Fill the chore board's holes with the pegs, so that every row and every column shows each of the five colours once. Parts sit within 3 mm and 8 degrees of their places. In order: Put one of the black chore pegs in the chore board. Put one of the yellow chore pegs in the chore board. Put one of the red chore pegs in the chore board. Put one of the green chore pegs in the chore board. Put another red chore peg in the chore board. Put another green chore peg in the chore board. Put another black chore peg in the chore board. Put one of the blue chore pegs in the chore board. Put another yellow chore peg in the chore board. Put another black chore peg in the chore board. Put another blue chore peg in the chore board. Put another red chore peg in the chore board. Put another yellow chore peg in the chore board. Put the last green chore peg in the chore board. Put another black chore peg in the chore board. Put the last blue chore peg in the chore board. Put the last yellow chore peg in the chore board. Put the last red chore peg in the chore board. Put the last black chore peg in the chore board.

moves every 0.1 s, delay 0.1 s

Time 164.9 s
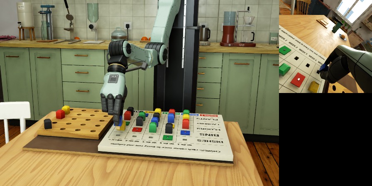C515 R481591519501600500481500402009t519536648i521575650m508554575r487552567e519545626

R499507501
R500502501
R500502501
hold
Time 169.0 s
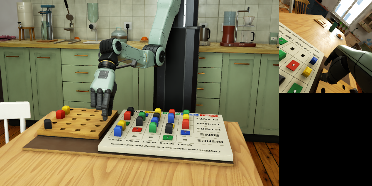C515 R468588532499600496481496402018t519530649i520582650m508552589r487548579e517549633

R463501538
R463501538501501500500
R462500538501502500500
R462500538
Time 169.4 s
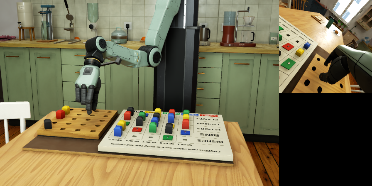C515 R452588549499600497479497402019t519530649i520582650m508552589r487548579e512550641

R463500538501501500500
R463500537501501500500
R463500537501501500500
R464501537501501500500
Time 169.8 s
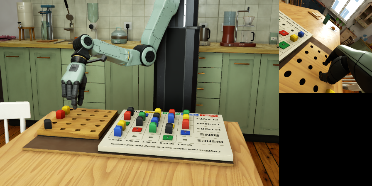C515 R435588566500600498478498402019t519530649i520582650m508552589r487548579e506550647

R466502535501502500500
R475505526
R484507516
R493505507
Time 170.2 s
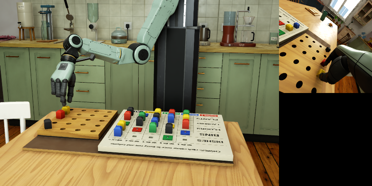C515 R423590579500600498476498403019t519530649i520582650m508552589r487548579e499548651

hold
hold
hold
R500508499
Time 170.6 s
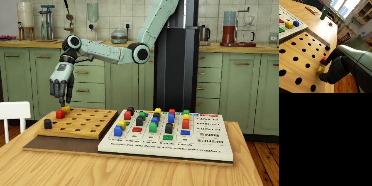C515 R421590580500600499476499403019t519530649i520582650m508552589r487548579e499548652

R500516499
R500519499
R500517500
R501510500
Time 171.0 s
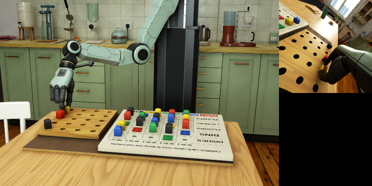C515 R421597580500600499476499403019t519530649i520582650m508552589r487548579e499548652

R500503500
R500500500
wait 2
Rt500503500i500498500
Rt500506500i500495500
Rt500506500i500495500
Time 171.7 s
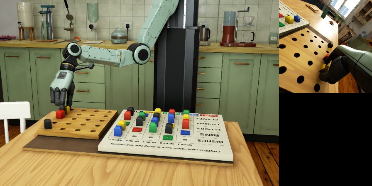C515 R421599580500600499476499403017t519531649i520582650m508552589r487548579e499549652

Rt500506500i500494500
Rt500505500i500494500
Rt500503499i500497499
Rt501508497i501492497m500500498r500500498
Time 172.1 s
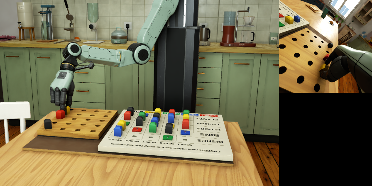C515 R421599580500600499476499403010t519536649i520577651m508552589r487548579e499549652

Rt501514496i502487496m501500496r500500496
Rt501516495i502485495
R500495500m500500496r500500496
R500489500t502515496m500500496r500500497
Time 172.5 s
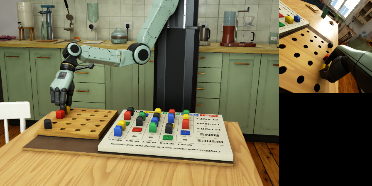C515 R421599580500600499476499403008t519537648i521576650m508552586r487548576e499549652

R500480500i502486496m500500496r500500497
R502473498m500500496r500501497
R512470489
R524472479m500500496r500501497
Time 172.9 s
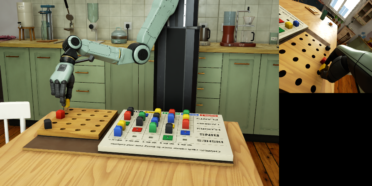C515 R422589579499600498476498403008t519537648i521576650m508553581r487549572e499548652

R534483472500499500500
R539494468m500501497r500501497
R540500466500499499500
R540500466
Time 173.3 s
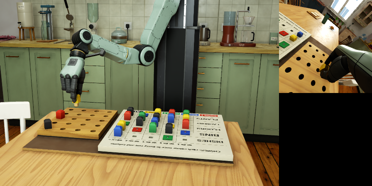C515 R438583566499600499477499403008t519537648i521576650m508553577r487550568e505550648

R540500466500499500500m500501499r500502499
R541500466
R541500466499499499500
R540500466
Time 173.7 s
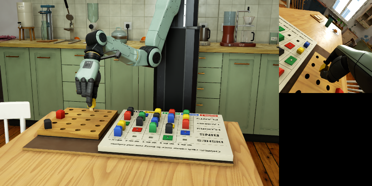C515 R455583551499600499478499402009t519537648i521576650m508554576r487552567e512551643

R539500466500499500500
R540500466
R540500466499499500500
R540500466
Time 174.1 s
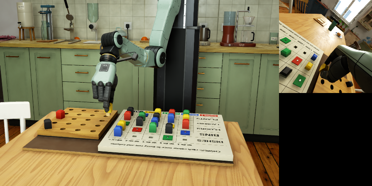C515 R473583536500600499479499402009t519537648i521576650m508554576r487552567e518551637

R540500466500499499500
R539502467
R533513472499499500500
R525523479
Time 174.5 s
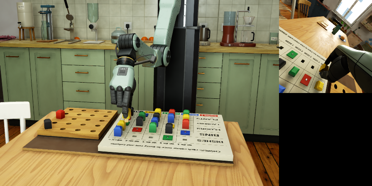C515 R490584521500600499480499402009t519537648i521576650m508554576r487552567e523548629

R514523489
R503518498
R499511501
hold
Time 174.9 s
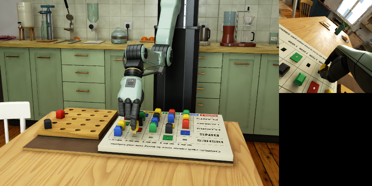C515 R496593516500600499481499402009t519537648i521576650m508554576r487552567e526548628

R500500500
R500501500
hold
hold
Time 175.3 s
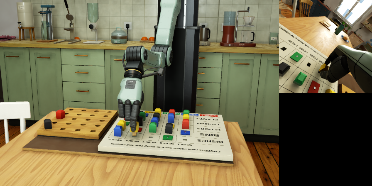C515 R496594516500600498481498402009t519537648i521576650m508554576r487552567e526548628

hold
R500500501500499500500
hold
R500501501500500501500
R500503500
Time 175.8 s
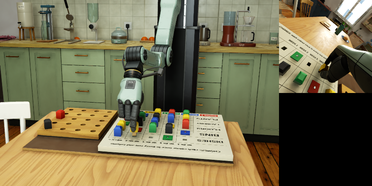C515 R495594516500600498482498402009t519537648i521576650m508554576r487552567e526548628

R500504500
R500504500t503515496
R500505500
R500505500
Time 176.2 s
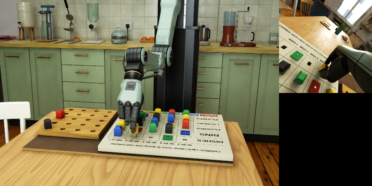C515 R495595517499600498481498402009t519537649i521576650m508554576r487552567e526548628

R500504500
R500504500
R500504500
R500505500
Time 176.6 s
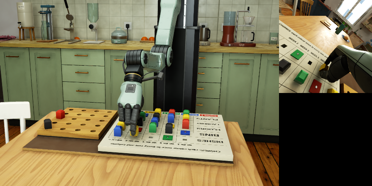C515 R495598516499600498481498402009t520537649i521576650m508554576r487552567e526548629

hold
hold
R500500500
hold
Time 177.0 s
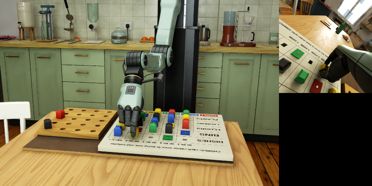C515 R495599516499600498481498402009t520537649i521576650m508554576r487552567e526549629

hold
Rt501508498i501493498
Rt500499500i500499500
Ri500501500
hold
Rt500499500i500501500
hold
Rt500496500i499504500
hold
Rt500496500m500499503r500499502
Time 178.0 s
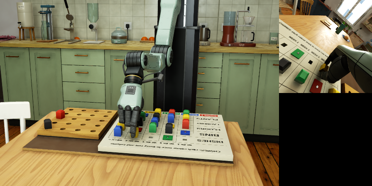C515 R495599516499600498481498402015t520533649i520580650m508554576r487552567e526549629

Rm500498508r500497507
R500498500m500498509r500497508
R500494500m500499507r500498508
R500487500m499500506r500499506
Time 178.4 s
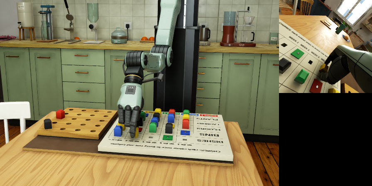C515 R495598517499600498481498402018t519530649i520582650m508552584r487549574e526549629

R500479500m500500503
R491477506m500500503r500500502
R476481516501502500500m500501502
R464489523501503499500
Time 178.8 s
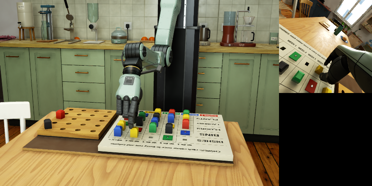C515 R493590519499600498481498402018t519530649i520583650m508552588r487548579e526548629

R459495526500503499500
R457499527500504500500
R458501527500504500500
R458501527500504500500
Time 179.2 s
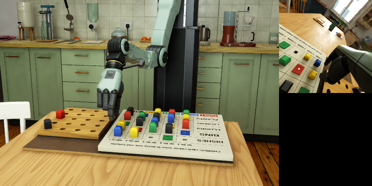C515 R474588530500600498475498403018t519530649i520583650m508552589r487548579e520550634

R457500526501504500500
R457499526501504501500
R458499526500504501500
R458500527500504500500
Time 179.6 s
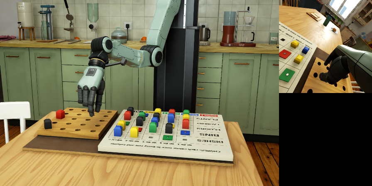C515 R455588542499600498470498405018t519530649i520583650m508552590r487548579e514550638

R458500527500503500500
R458501527501503500500
R458500527501504500500
R458500526500504501500
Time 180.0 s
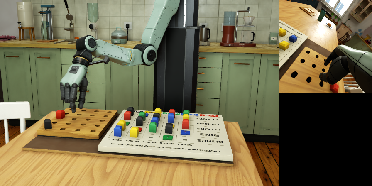C515 R437588554500600499465499406018t519530649i520583650m508552590r487548579e506548641

R460502525500504501500
R467504521500503500500
R478506514500502500500
R489506507
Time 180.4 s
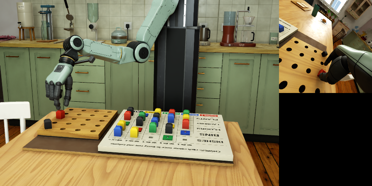C515 R421589564500600498460498408018t519530649i520583650m508552590r487548579e498545644

R496502502
hold
hold
R500500500
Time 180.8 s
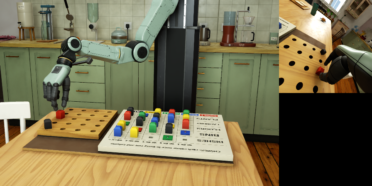C515 R419590565500600498460498408018t519530649i520583650m508552590r487548579e497545644

hold
hold
R500508500
R500516500
R501519500
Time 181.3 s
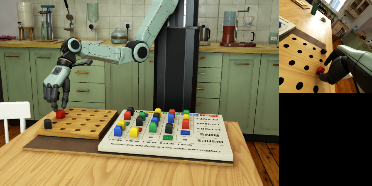C515 R419593566500600498460498408018t519530649i520583650m508552590r487548579e497545644

R500517500
R500511500
hold
hold
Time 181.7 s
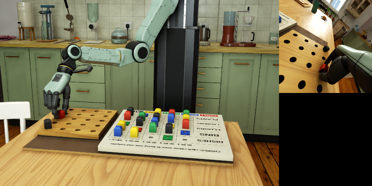C515 R419599565500600498460498408018t519530649i520583650m508552590r487548579e498545645

hold
Rt500504500i501496500
Rt500505500i501495500
Rt500505500i501495500
Rt500504500i500495500
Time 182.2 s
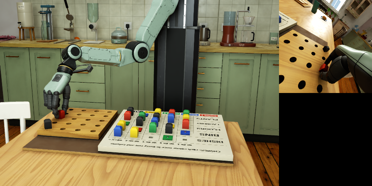C515 R419599565500600498460498408013t520534649i521579650m508553590r487548579e498545645

Rt500504500i500495500
Rt500502499i500497499
Rt500508497i501492497m500500497r500500498
Rt501514496i502487496m500499496r500500496
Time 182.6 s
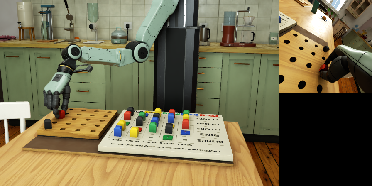C515 R419599565500600498460498408010t520535649i521576650m508553590r487548579e498545645

R500498500t501515496i502486496m500500496
R500493500m500500496r500500496
R500485500t502514496m500500496r500500497
R500476500m500500496r500500497
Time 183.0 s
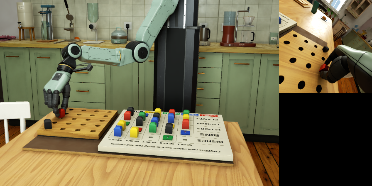C515 R419597565500600498460498409009t519537648i521575650m508553584r487549574e498545645

R507470496m500500496r500501497
R520469489500499500500
R533477482500498500500m500500496r500501497
R541490477501497500500
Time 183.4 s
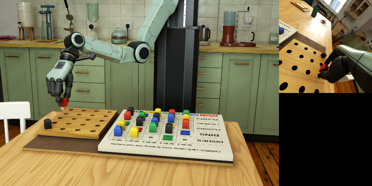C515 R424584562499600498460498408008t519537648i521576650m508553580r487549571e499546644

R544499475501496500500m500501497r500501498
R544500475500496499500
R545500476500497499500r500502498
R544500476500497500500
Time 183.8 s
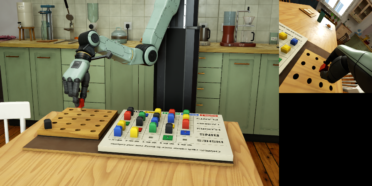C515 R444583551499600499465498406009t519537648i521576650m508554576r487551568e508549641

R544500475500497500500
R544500475500497499500
R544500475499496499500
R544500476499496500500
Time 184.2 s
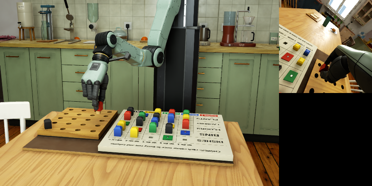C515 R464583540499600499470499405009t519537648i521576650m508554576r487552567e516550639

R544500476500497500500
R545500476500497499500
R544500475500497499500
R543500475500497500500
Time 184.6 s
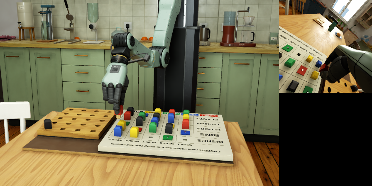C515 R483583529500600499474499403009t519537648i521576650m508554576r487552567e522551635

R544500475499496500500
R545501476499496500500
R540507478500497500500
R532519482500498499500
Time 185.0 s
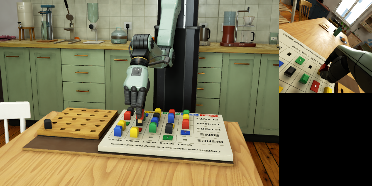C515 R503583518499600499480498402009t519537648i521576650m508554576r487552567e528549630

R521524488
R508521496499499500500
R501513500
R499506501
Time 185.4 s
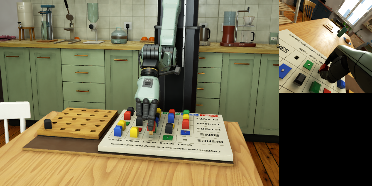C515 R510593514499600499481499402009t519537648i521576650m508554576r487552567e532549628

hold
R499501500
R499501500
hold
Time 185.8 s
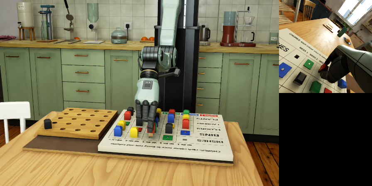C515 R510594514500600498481498402009t519537648i521576650m508554576r487552567e532549628

hold
hold
R500501500499500499500
R500502500499499499500
R500503501
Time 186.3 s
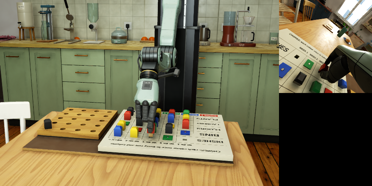C515 R510594514500600497482498402009t519537648i521576650m508554576r487552567e532549629

R501503501
R501504500
R500504500
R500504500
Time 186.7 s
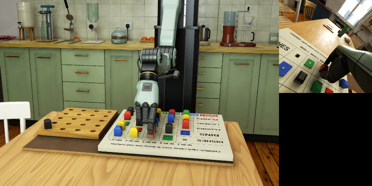C515 R510596514500600497482498402009t519537648i521576650m508554576r487552567e532550629

R500505500
R500505500
R500504500
R500504500
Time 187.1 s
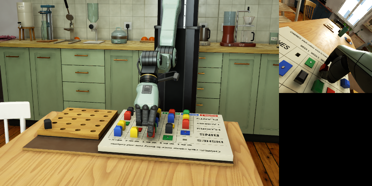C515 R510598514500600497482498402009t519537648i521576650m508554576r487552567e532550629

R500504500
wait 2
Rt502510497i502489497
Rt500503499i500496499
Rt500499500i500501500
hold
Ri500501500
